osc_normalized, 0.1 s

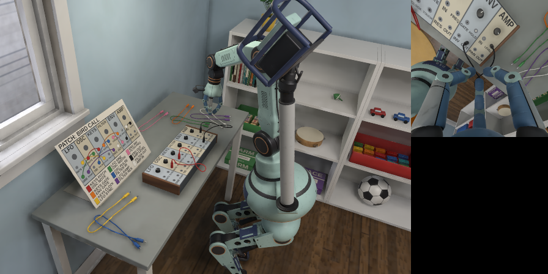R 248 -220 940, 1 8 -100, -11 -99 -8, 17, tips 0 -17 146, 14 8 146, -14 8 147. Base. Camera 166 1193 1787, 6 -81 -58, -99 -12 7

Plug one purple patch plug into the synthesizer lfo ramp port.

[-0.026, -0.087, 0.004, 0.023, 0.011, 0.273, 0.76, 0.000, 0.000, 0.000, 0.000, 0.000, 0.000, 0.000, 0.000, 0.000, 0.000, 0.000, 0.000]
